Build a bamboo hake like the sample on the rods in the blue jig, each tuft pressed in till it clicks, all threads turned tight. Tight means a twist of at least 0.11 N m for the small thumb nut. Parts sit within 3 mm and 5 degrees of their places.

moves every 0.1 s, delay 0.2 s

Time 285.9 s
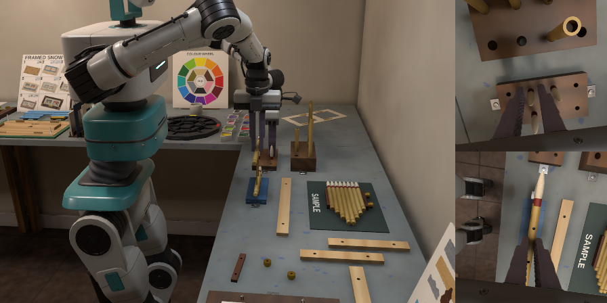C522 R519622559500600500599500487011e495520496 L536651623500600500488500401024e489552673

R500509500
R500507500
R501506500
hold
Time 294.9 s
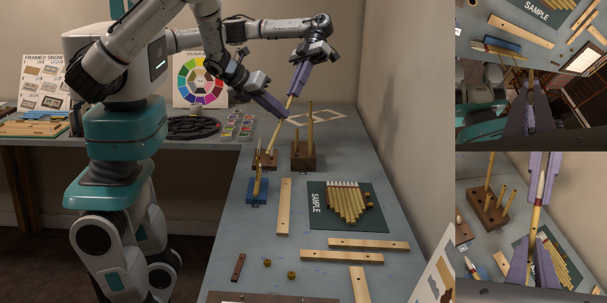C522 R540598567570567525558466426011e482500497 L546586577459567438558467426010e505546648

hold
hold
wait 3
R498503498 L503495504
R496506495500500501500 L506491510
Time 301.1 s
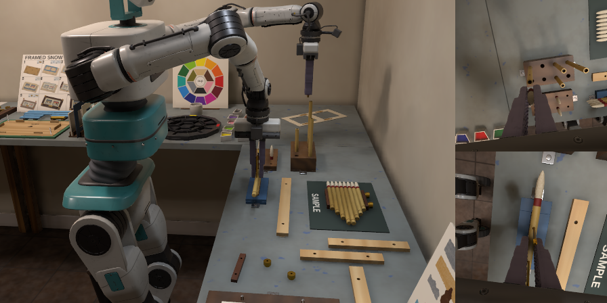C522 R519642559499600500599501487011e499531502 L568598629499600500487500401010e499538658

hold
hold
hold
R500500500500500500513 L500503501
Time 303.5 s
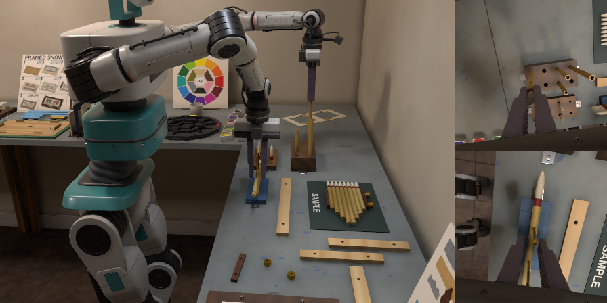C522 R519642559499600500599501487024e499530502 L569604629500600500488500401010e500540658

R499463500 L499465499
R500462500500501499500 L500461500
R502464501502504496500 L500455500
R504468502505506494500 L500449499
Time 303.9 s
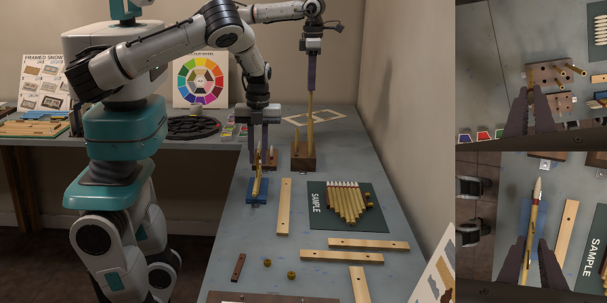C522 R519629559500600500599500487024e496523498 L569592629500600500488500401010e500535656

R506473503508508491500 L499449498500500501500
R508477504509511487500e482471490 L498455495499499502500
R508480504509512486500e479469496 L493471486497495505500
R508480504510512486500 L487489476494491509500
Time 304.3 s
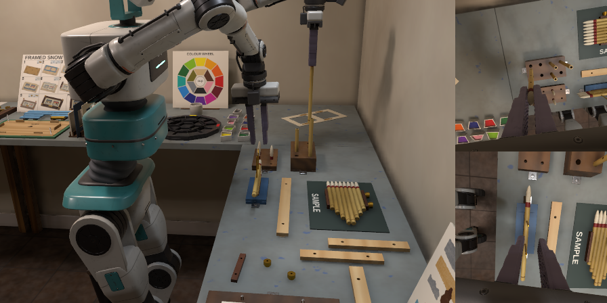C522 R521615560510599508597492478024e491513492 L569571629499600499488499401010e501526649

R509479504511513486500 L482509465490488514500
R509479503511513486500 L478522456488486517500
R508479503510513486500e473472515 L477526454487484518500
R507479502510513486500e481483508 L477525453486484519500
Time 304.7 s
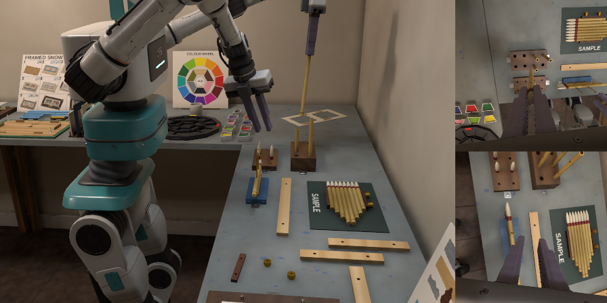C522 R525605562533592519588477458024e481499492 L564565618487598488501488401010e504524640

R508479502510513486500e491493500 L477524453486484519500e503525511
R509481502510512486500e498498499 L478524453486484518500
R511485504509510488500e504503501 L479523455487484517500
R513493505507508491500e510508502 L482520459488485516500
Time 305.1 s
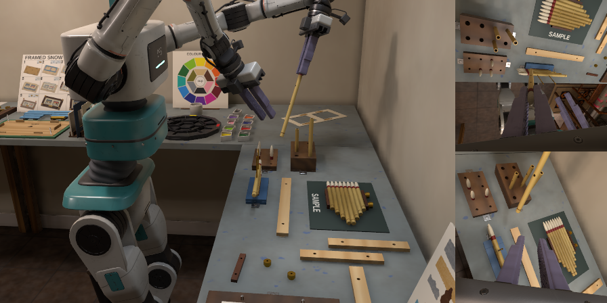C522 R528596563556579524572468438024e473491494 L554576597467587463530473408010e506535641

R516503505505505494500e514512505 L487515469490489512500
R518510505503503497500 L492510480493493508500
R516513504 L496505490
R513512504 L499501497499499501500
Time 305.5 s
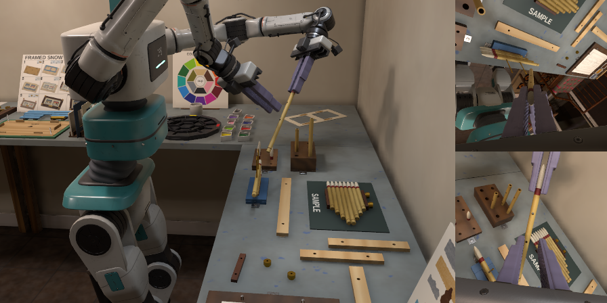C522 R534593565569568525559467427024e476494496 L547585579459570442554467423010e506546647

R509508503500500499500 L500500500
R505505501
R502502500
R501500500
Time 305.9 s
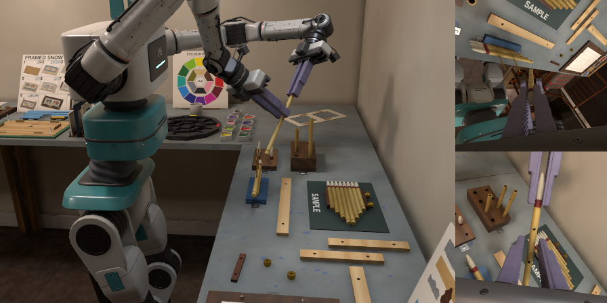C522 R540598567570567525558467425024e481499498 L546586577458567438558467426010e506549648

hold
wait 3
R499500500
hold
hold
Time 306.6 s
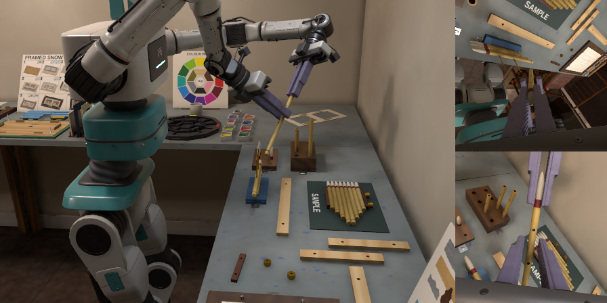C522 R540598567570566525558467425024e482500498 L546586577458567438558467425010e506549648

hold
R499499499
R498499498
hold
hold
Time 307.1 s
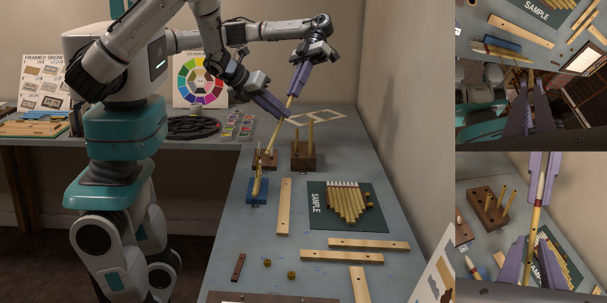C522 R540598567570566525558467425024e482500498 L546586577458567438558467425010e506549648

hold
R500500500500500500476
hold
hold
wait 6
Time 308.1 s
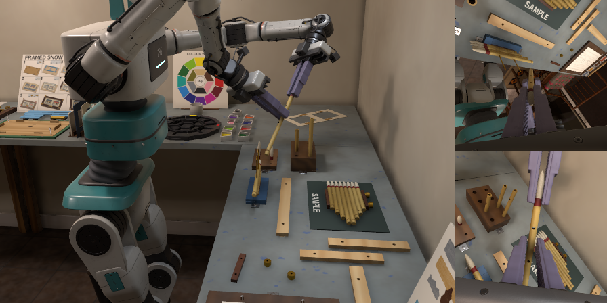C522 R539598566570566525558467425011e482500498 L546586577458567438558467425010e506549648

hold
L500500500500500500514
hold
hold
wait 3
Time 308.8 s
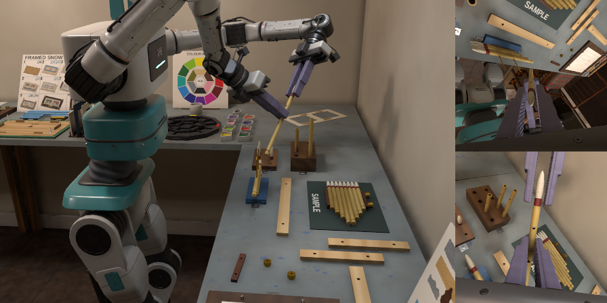C522 R539598566570566525558467425011e482500498 L546586577459567438558467426024e506549648

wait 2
R499503497 L503495505
R496506494 L506491510500500499500
R492510492498498502500e499500497 L508492517502502497500
R489514491496496506500e497496498 L506499523505505494500
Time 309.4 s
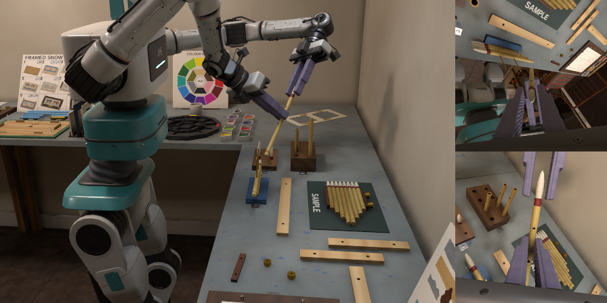C522 R539599565570566525558467425011e482500497 L547584579459567438558467426024e506548648

R487515493493492510500e494493498 L498515526508509490500
R486514495490489513500e494494497 L491531527510513486500
R486512497489487515500e496496496 L489539527511514484500
R487510498489487516500e500500497 L488540525512514484500
